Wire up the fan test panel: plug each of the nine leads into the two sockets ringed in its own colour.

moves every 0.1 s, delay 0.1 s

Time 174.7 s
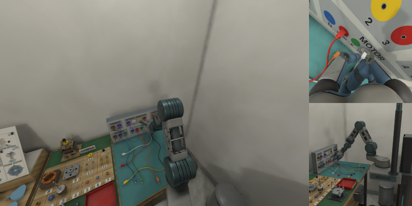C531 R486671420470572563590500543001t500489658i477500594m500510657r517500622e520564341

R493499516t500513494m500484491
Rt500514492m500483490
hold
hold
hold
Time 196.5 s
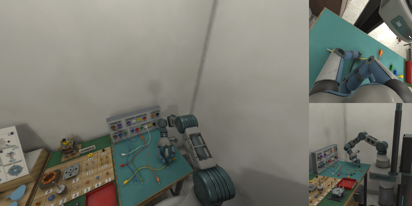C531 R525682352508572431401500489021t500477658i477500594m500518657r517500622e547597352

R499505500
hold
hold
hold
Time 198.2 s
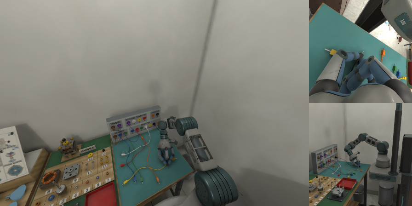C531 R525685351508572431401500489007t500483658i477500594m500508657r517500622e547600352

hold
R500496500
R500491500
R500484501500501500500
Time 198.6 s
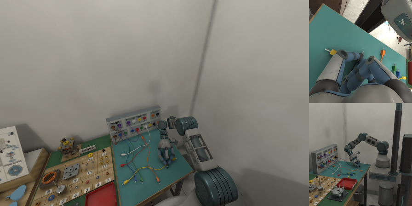C531 R525684351508572431401500489007t500483658i477500594m500509657r517500622e547599352

R500479502500503500500
R500475508500508500500
R501475513499513500500
R501479518499520500500
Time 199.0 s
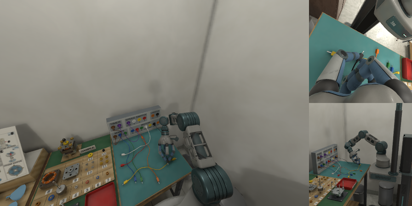C531 R525675353502572431400500497007t500483658i477500594m500509657r517500622e548592353

R500483522499525500500
R501484525499528500500
R501485527499530500500
R502486527499531500500e510492504
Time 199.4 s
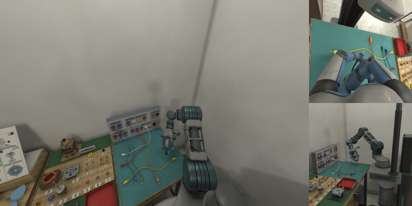C531 R524667363477572434405500532007t500483658i477500594m500509657r517500622e552584357

R502486526500531500500e510495500
R501486526500531500500
R502486526500531501500
R502486525499531501500
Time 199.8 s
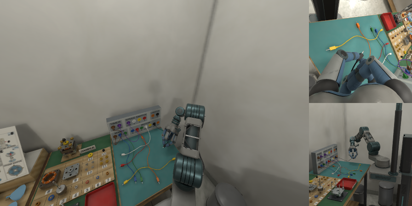C531 R524661374451572450429500570007t500483658i477500594m500509657r517500622e556582357

R501486525499531501500
R499486525500530501500
R499486525500530501500
R499486524500531500500
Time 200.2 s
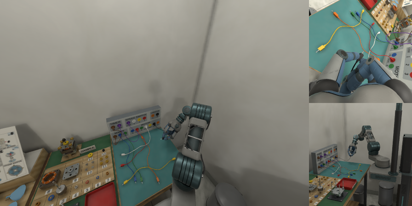C531 R523656385434571475465500594007t500483658i477500594m500509657r517500622e561578352

R499485524501531500500
R499485524501531500500
R498486524501531501500
R498486524500530501500
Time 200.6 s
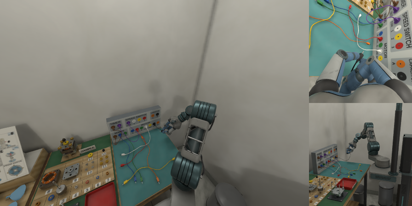C531 R522650397429570506509500600007t500483658i477500594m500509657r517500622e559569343

R497485524500530500500
R496485525501530500500
R495486525501531500500
R496486525501531500500
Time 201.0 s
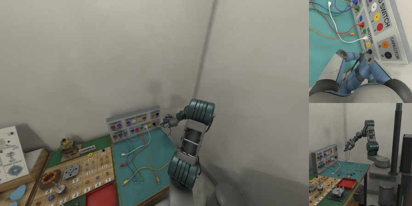C531 R521644408438570536550500586007t500483658i477500594m500509657r517500622e550562333

R495486525500530500500
R495488524501528500500
R493491524501525500500
R492498524500519499500
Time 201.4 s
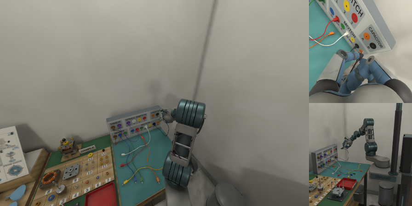C531 R520638419457569559581500559007t500483658i477500594m500509657r517500622e537557325

R491503523500513499500
R492509520500507500500
R493511516
R494510512
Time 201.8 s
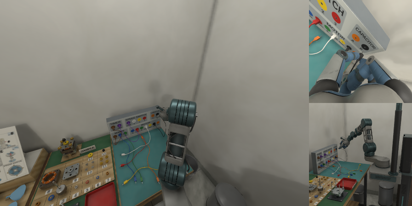C531 R518640428468569565590500545007t500483658i477500594m500509657r517500622e529558326

R495506508
R498503503
hold
hold
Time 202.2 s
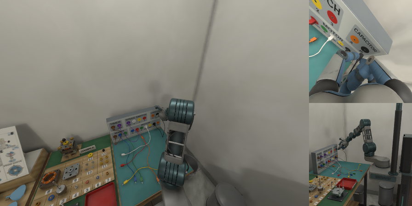C531 R516643430468569565589500545007t500483658i477500594m500509657r517500622e529559330

hold
R499500503501500500500
R498501506
R497501507
R497500506
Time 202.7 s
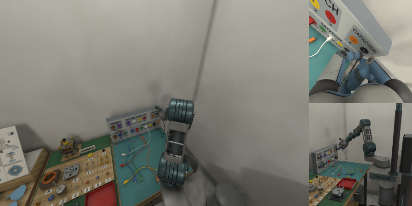C531 R515643432468569565589500545007t500483658i477500594m500509657r517500622e529559331

R498500503
hold
hold
R497501505
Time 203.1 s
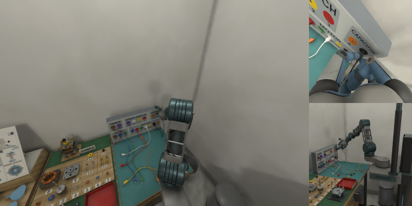C531 R515643433468569565589500545007t500483658i477500594m500509657r517500622e529560332

R495502509
Rt500501500m500498499
Rt500502500m500497498
Rt500503500m500496497
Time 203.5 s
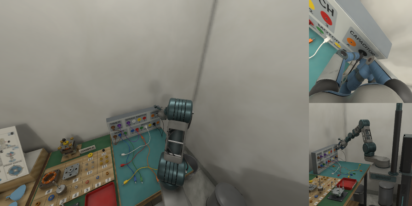C531 R514643435468569565589500545008t500483658i477500594m500509657r517500622e529560334

Rt500505499m500494496
Rt500507498m500492495
Rt500508496m500490494
R499500502t500491498m500508500
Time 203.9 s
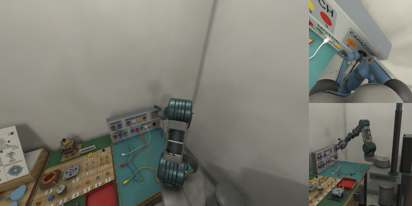C531 R514643435468569565589500545007t500483659i477500594m500510657r517500622e529560334

Rt500489497
Rt500489497m500508500
Rt500494501m500507501
Rt500501502m500503501
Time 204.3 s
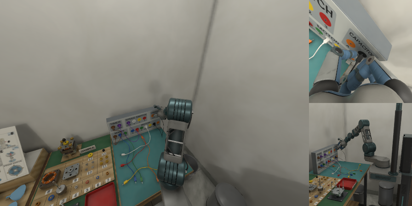C531 R514643435468569565589500545025t500473655i477500594m500517656r517500622e529561334

Rt500505502m500500501
hold
Rt500503500
Rt500502500
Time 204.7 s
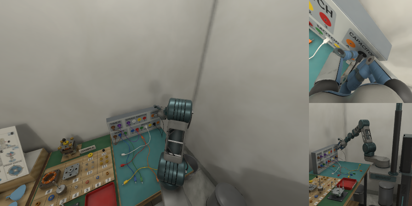C531 R514643435468569565589500545023t500477658i477500594m500518657r517500622e529561334

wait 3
R501501496499501500500
R502503491499501499500
R502503489498501499500
R502503490498501499500
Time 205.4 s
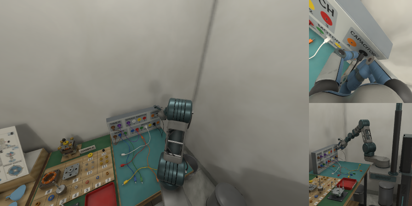C531 R514644434468569565590500544021t500478658i477500594m500518657r517500622e528560333

R501502494
R500501497
hold
hold
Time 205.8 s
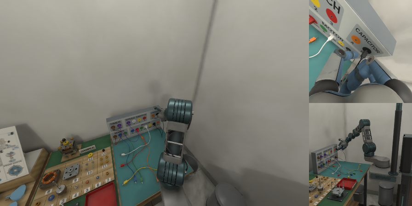C531 R515645431470571564590500543021t500478658i477500594m500518657r517500622e528559331

Rt500510500m500491500
Rt500514499m500490499
Rm500489497
hold
Rt500505499m500491496
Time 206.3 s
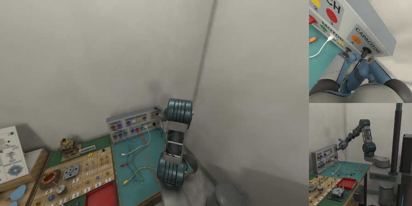C531 R515645431470571564590500543002t500489657i477500594m500511657r517500622e528559331

Rt500507498m500487493
Rt500509496m500483490
Rt500510495
Rt500511493m500483490
Rt500512492
hold
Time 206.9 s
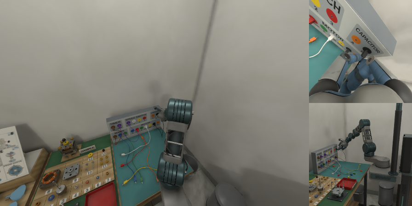C531 R515645431470571564590500543000t500491658i477500594m500510657r517500622e528559331

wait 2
R499499502
R498498505
R496498508
R495498510
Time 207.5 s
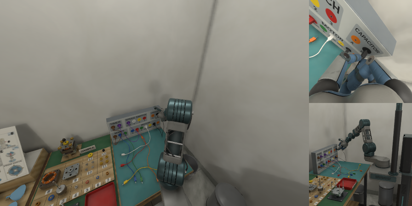C531 R515645431470571564590500543000t500491657i477500594m500509657r517500622e527559332

R493499511t500502499m500495497
R492499512501500500500t500503499m500491495
R491500514t500505499m500487494
R492500513t500507498m500485492
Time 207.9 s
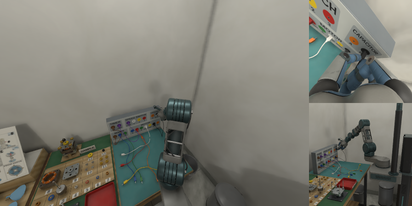C531 R514644434470571563590500543001t500490657i477500594m500510657r517500622e527560333

R494499512t500510497m500485492
R493499513t500512495m500484490
hold
hold
R494499513
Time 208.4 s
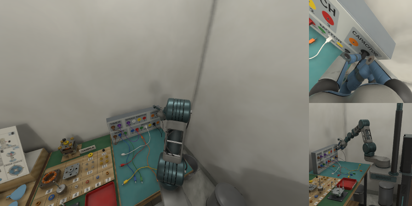C531 R513644434470572563590500543000t500491658i477500594m500510657r517500622e527560335

Rt500489499m500508500
hold
Rt500489498m500508500
Rt500488499m500508499
Rt500490502m500507501
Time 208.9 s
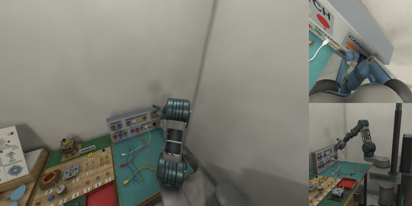C531 R512645436470571563590500543016t500482656i477500594m500516656r517500622e527561334

Rt500497503m500504501
R501501500t500504502m500499501
Rt500508502m500497501
R500500501t500510500m500496500
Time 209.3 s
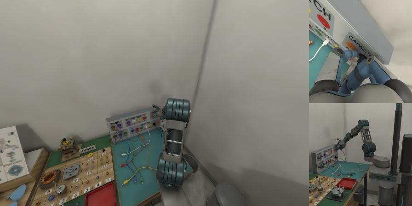C531 R512644437470571564590500543028t500475658i477500594m500522657r517500622e527561335

Rt500509499
R499500501t500505498
Rt500498498
Rt500491498
